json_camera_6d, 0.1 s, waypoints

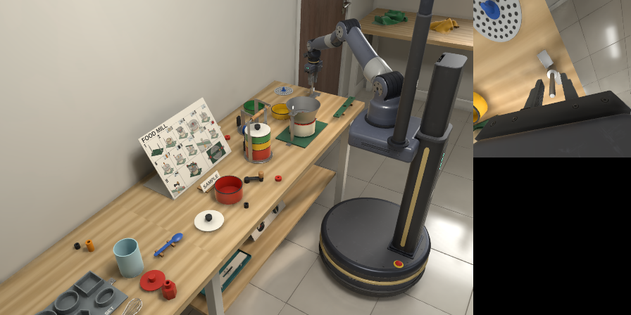R 447 -447 2455, 5 81 59, 73 -44 53, 36. Base. Camera 1182, -5 -81 -59
{"arm": {"position": [0.447, -0.447, 2.455], "rotation": [-0.685, -0.398, 0.611, 0.727, -0.435, 0.531], "gripper": 0.036}, "base": [0.000, 0.000, 0.000]}

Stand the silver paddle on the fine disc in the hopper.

{"arm": {"position": [0.447, -0.447, 2.455], "rotation": [-0.685, -0.398, 0.611, 0.727, -0.435, 0.531], "gripper": 0.000}, "base": [0.000, -0.001, 0.000]}
